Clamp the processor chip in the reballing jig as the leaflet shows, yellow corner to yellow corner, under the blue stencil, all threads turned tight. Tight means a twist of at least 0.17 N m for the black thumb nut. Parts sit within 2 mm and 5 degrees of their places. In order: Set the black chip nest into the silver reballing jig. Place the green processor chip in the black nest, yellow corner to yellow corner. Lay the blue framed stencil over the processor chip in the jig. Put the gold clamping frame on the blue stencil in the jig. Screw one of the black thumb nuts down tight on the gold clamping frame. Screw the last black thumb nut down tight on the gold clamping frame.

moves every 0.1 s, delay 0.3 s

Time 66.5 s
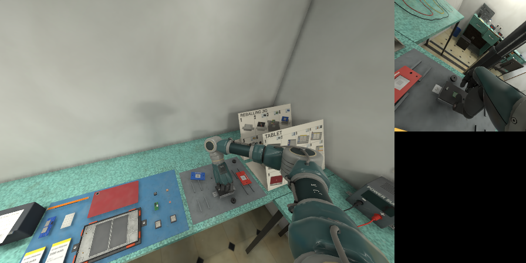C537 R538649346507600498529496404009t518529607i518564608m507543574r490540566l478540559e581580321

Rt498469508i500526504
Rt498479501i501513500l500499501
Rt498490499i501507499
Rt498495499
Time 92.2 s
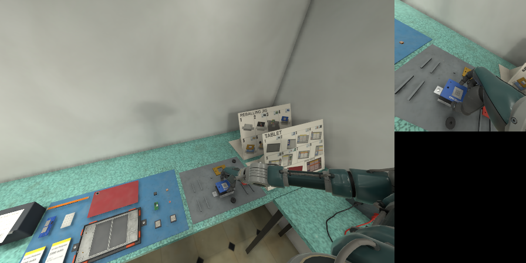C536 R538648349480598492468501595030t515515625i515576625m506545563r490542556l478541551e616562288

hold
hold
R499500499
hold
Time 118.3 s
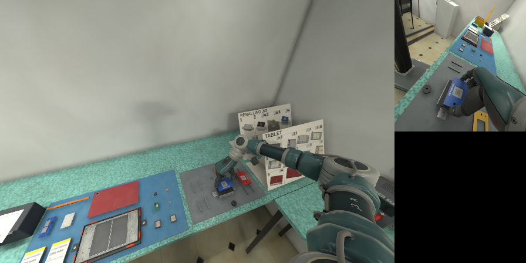C536 R537647350505598481404500471050t514503625i516591627m506545563r490543556l478542551e600577307

hold
hold
hold
hold
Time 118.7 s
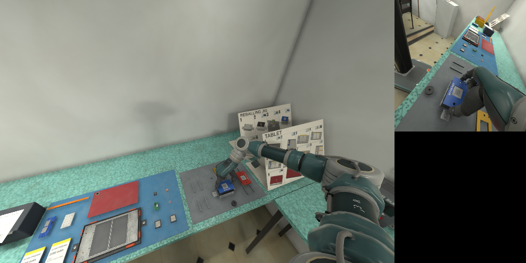C536 R537648348505598481404500471050t515503625i516591627m506545563r490543556l478542551e602576306

hold
R499500499
R499501499
R499502499
R500502498
R500502498
R499503498
R499502499
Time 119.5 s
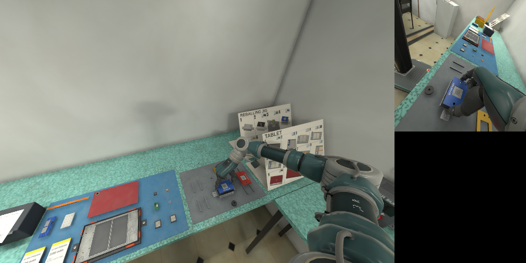C536 R537648348505598481404500471050t515503625i516591627m506545563r490543556l478542551e601577306

R499502499
R499502499
R499502499
R499502498
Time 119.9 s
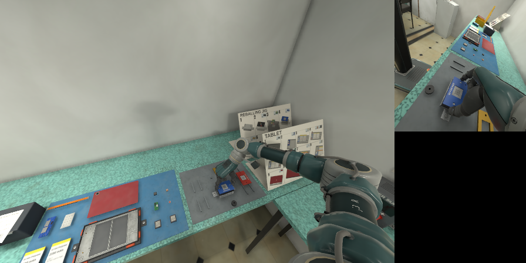C536 R537650348505598481404500471050t515502625i516591627m506545563r490543556l478542551e601577306

R499504498
R499499499
hold
hold
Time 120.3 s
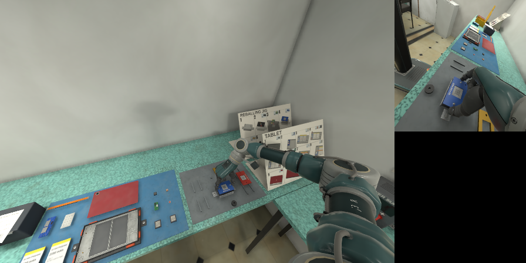C536 R537651348505598481404500471051t516502625i516591627m506545563r490543556l478542551e601578306

R500499498
hold
hold
hold
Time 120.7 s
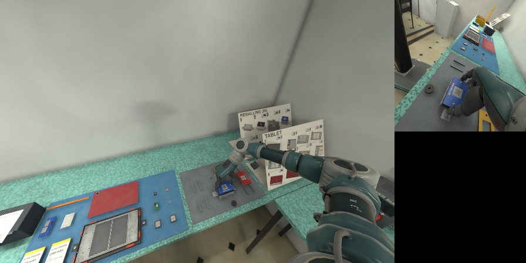C536 R537651348506598481404500471051t516502625i516591627m506545563r490543556l478542551e601578306

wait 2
R500499499500499500500
hold
R499500499
hold
R500501498
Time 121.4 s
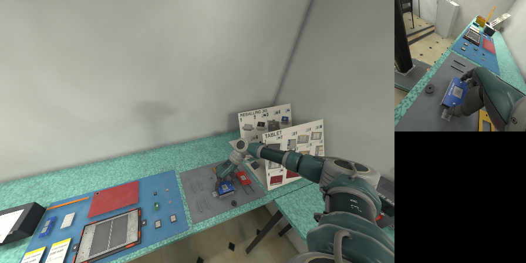C536 R538650348506598481405500470051t516502625i516591627m506545563r490543556l478542551e601578306

R500501498
R499501499t503525499i500477500
R499501499
hold
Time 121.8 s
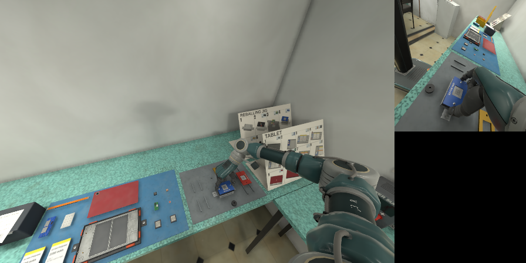C536 R538651348506598481405500470051t516502625i516591627m506545563r490543556l478542551e601578306

hold
hold
hold
R499500498t501525499
R499501498500499500500
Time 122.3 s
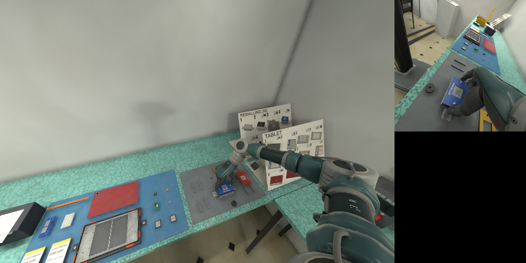C536 R538651348506598481405500470051t517502625i515591627m506545563r490543556l478542551e601578306

R499502499
R500502499500500500500
hold
R499501498t499525499
R499502499
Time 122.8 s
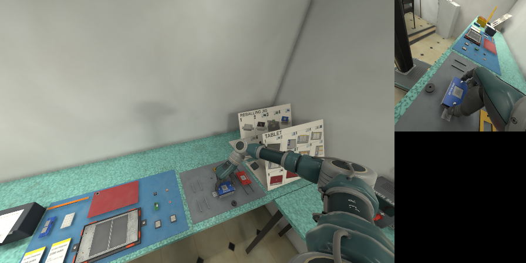C536 R537652348506598481405499469051t517502625i515591627m506545563r490543556l478542551e600578306

hold
hold
Rt500523499i501479500
Rt500510501i501491501
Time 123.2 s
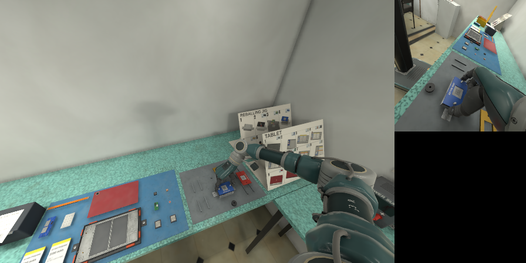C536 R537653348506598481405499469051t516502625i515591627m506545563r490543556l478542551e600579307

Rt500499500i500501500
hold
Rt500499500i500501500
Rt500498500i500501500
Rt500496500i500503500
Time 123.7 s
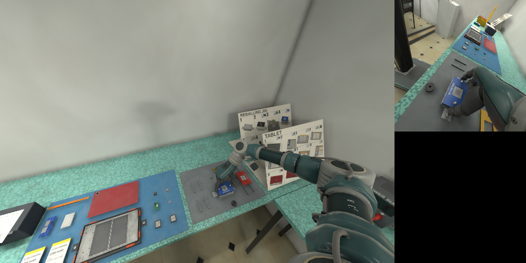C536 R538653348506598481405500469053t516501625i515593627m506545563r490543556l478542551e600579307

Rt500493500i500507499m500499505r500500503l501498503
Rt499494499i500507498m500500506r500499504l500499503
Rt499496499i500504499m500500506r500498507l501498505
Rm500500506r500499504l500499503
Ri500503499m500499505r500501503
Rt500499500r500500502l500500502
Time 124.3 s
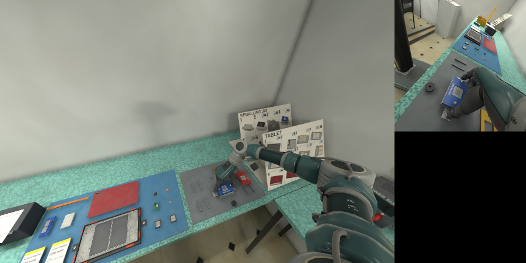C536 R537653348506598481405499469063t516493625i515599626m506544567r490542559l478541553e600579307

Rm500500502r500500502
hold
Rr500500501l501500501
Rr500499501l501500501
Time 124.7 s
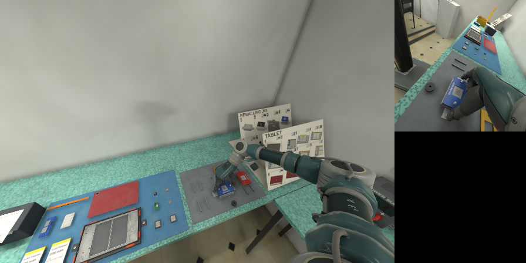C536 R538653348506598481405499469065t515491624i515600626m506543573r490541564l478539557e600579307

Rt500502501i500501500r500499501l501500501
R500495498t500508501i500496500r500499501
R500489498t500512500i500490500
R499484499i500490500
R499481499i500497499
R500478499t500504499i500497500
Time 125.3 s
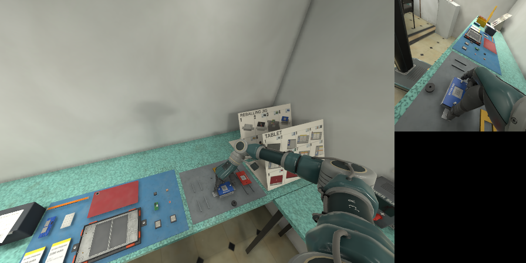C537 R538652348506598481405499469060t515495625i515597626m506544574r490540566l479539559e600579306

R500475499i500497500
R499466503500502500500t500505500i500494500m500500499
R500456508499505499500t500499500i500501500m500499500
R501455513498513499500t499500500i500501500
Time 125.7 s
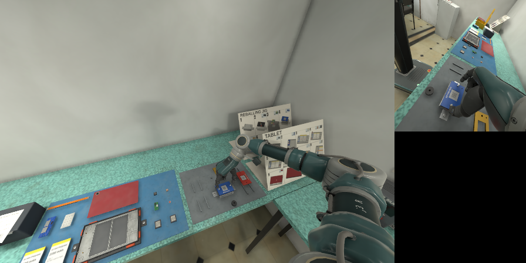C536 R538644348505598481405499469046t515505624i515589626m506544574r490540566l479539559e602576305

R501461519497523499500t500499500i500501500
R501471522497528499500
R501481522497530500500m500501500
R501490522497530500500
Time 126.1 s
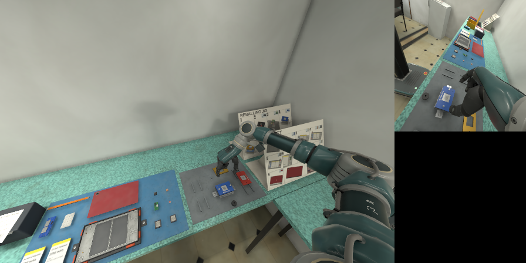C536 R538626353503598479401499483044t515506625i515587626m506543574r490540566l479539559e604571305

R502497521497530500500e505493495
R501504520497530501500
R502508520497531501500
R502515519497530501500
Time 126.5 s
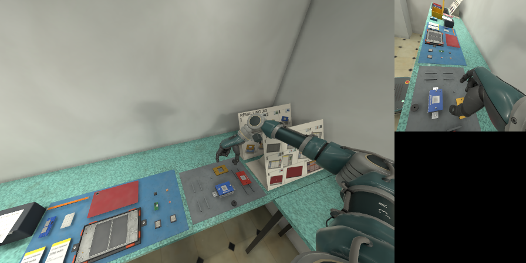C536 R538619363493596474404500527044t515506624i515587626m506544574r490540566l479539559e606568302

R501519519498530502500
R501528517498530502500
R501536515498530502500
R501544512499527502500
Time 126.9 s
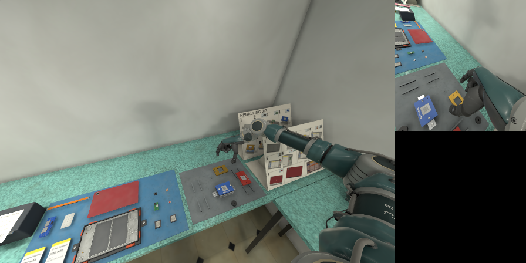C536 R539624372479595475424500566044t515506624i515587626m506544574r490540566l479539559e608567300

R500549508500523502500
R499543504500515501500
R499531500500507500500
R499517499
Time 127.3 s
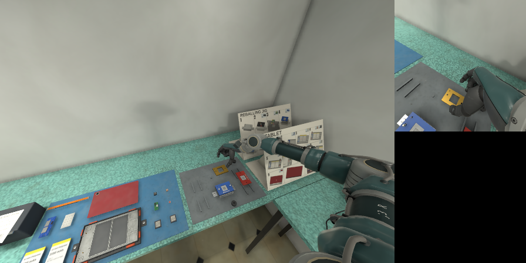C536 R539639379467593484457500590044t515506624i515587626m506544574r490540566l479539559e608570299

hold
R500500498
R500499498
hold
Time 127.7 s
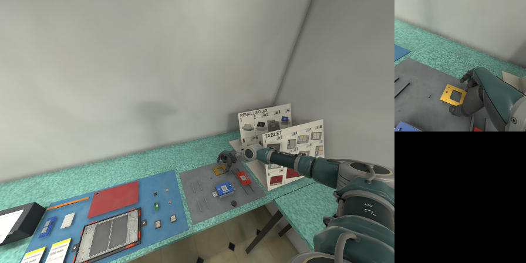C536 R539651380465593487466500594044t515506624i515587626m506544574r490540566l479539559e606574301

R498504499
R498510499e496502505
R498512499
R498508499
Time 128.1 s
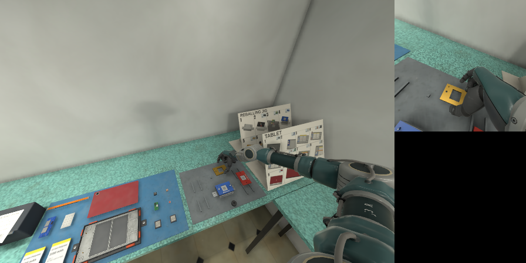C536 R539651380465593487466500594044t515506624i515587626m506544574r490540566l479539559e606574301

R499505498
hold
hold
hold
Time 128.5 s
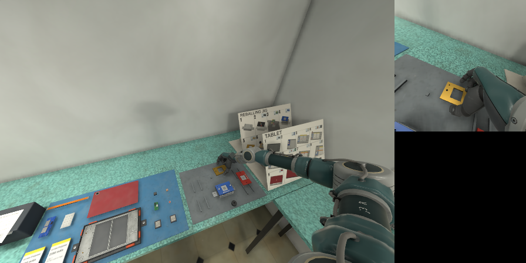C537 R539656380465593487466500594044t515506624i515587626m506544574r490540566l479539559e605575302

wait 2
R499501498
R499502498
R498503498
R498503499
hold
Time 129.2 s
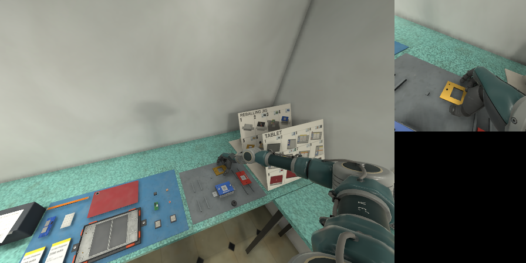C536 R539656380465593487466500594044t515506624i515587626m506544574r490540566l479539559e605575302

R499499498
hold
hold
hold
hold
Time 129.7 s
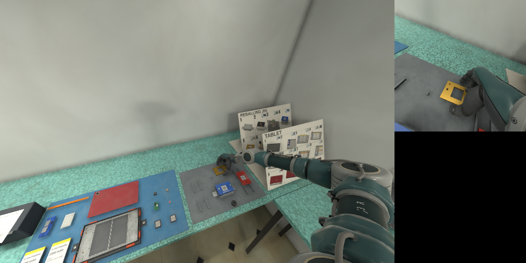C536 R539657381465593487466500594043t515506624i515587626m506544574r490540566l479539559e604576303

Ri499500500
Rt500503500i500497500
Rt500509500i500491500
R500499498t500511500i500489500
Rt500510500i500489500
Rt499500500i500488500
Rt500499500i500497500
Rt500505499i501494499m500500498r500500499l500500499
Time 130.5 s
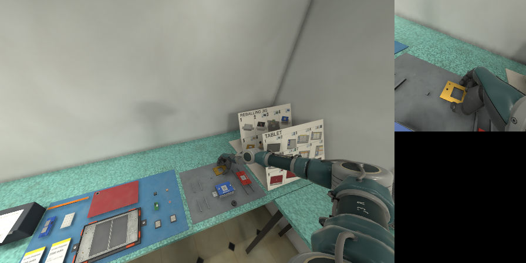C536 R539657380465593487466500594031t515515625i515578626m506544574r490540566l479539559e605576303

Rt501511499i501493499m500500497r500501498l500500498
Rt500510499i500492499r500500497
Rm500500498r500500498
Rt499506499i500491498r500500498l500500499
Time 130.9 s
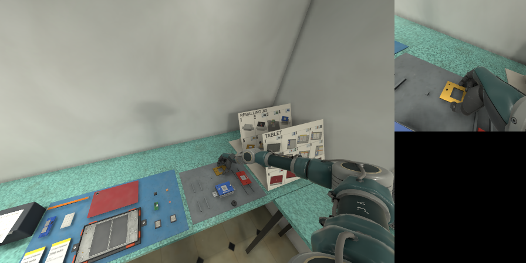C536 R539657381465593487466500594029t516515624i515575626m506544573r490540565l479539559e605575302

Rt500507499i501491498m500500499
R499502498500500500500
Rt500509498i501491498m500500498r500501498l501501499
Rt500511498i501490498l501501498
R499501498t500512498i501489498m500500498
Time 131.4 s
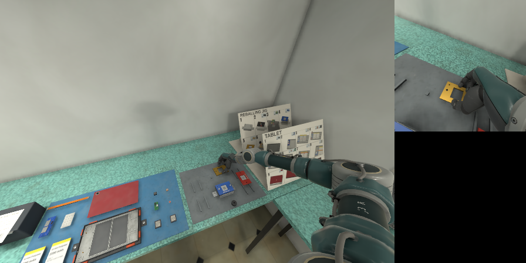C536 R539656381465593488466500594021t516520624i515570625m506544570r490540562l478539557e605575303

R499498498t500513498i501487497r500500499
R499494498t500514498i501486497m500500498r500500499l500500499
R499488497t500515497i502485496r500501498
R500482492m500501498r500501498l500501498
R502476481t500510498i501490498m500500497r500501498
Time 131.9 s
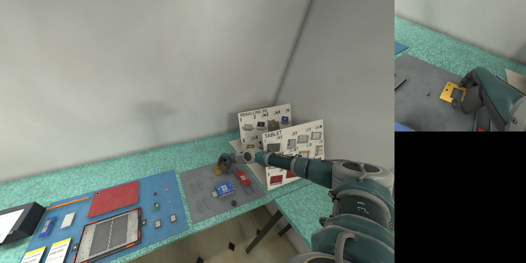C536 R539656381465593487466500594021t516520624i516570625m506544568r490541561l479540555e605575303

R503472469500501500500m500500497r500501498l500501498
R504477460t501512497i501489497m500500498r500501498
R505484456500502501500t501515497i502486496m500501499
R505491455t501517496i502483495l500500499
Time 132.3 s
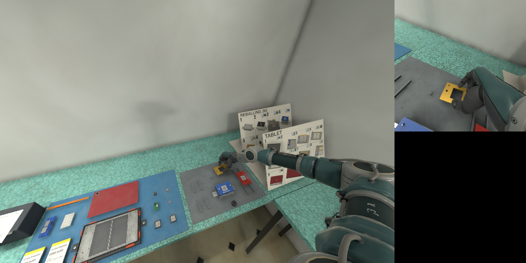C537 R540650377465593487466500594021t515520624i516569625m506544565r490542558l478541553e608571299

R504495458499502501500t501520495i502481494
R503501467t501521495i502480494r499500499
R501503479t501519496i502482495m500500499
R499502490500500500500t501511498i502490498
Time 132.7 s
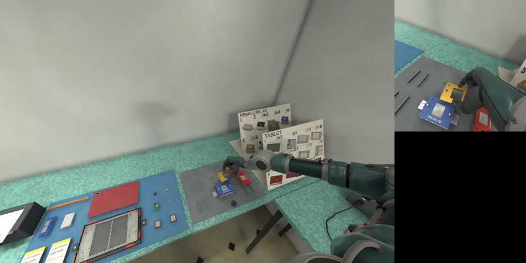C536 R542642360464593489469499595022t515520624i516569625m506545563r490543557l478542551e616562288

Rt501510498
hold
hold
hold
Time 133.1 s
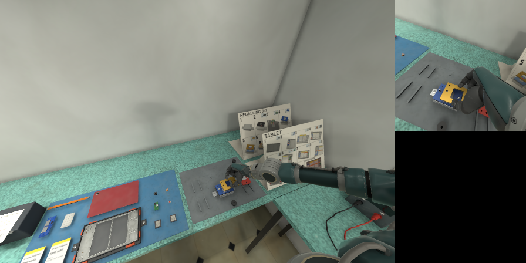C536 R543643351463592489470500595022t515520624i515569625m506545562r489543556l478542551e618558283

R496500497500501502500
R493501496499501504500
R490502495499501505500
R490503495499501505500
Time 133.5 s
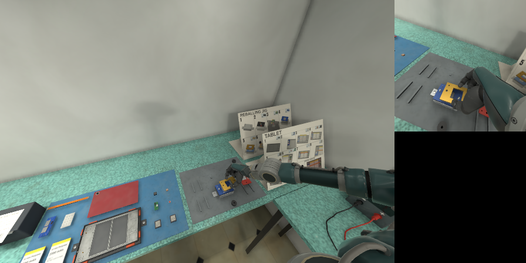C536 R543643351463592489470500595022t515520624i516569625m506545562r489543556l478542551e618558283

R492503495499501504500
R494503496500500503500
R496502497
R497501498500500500500
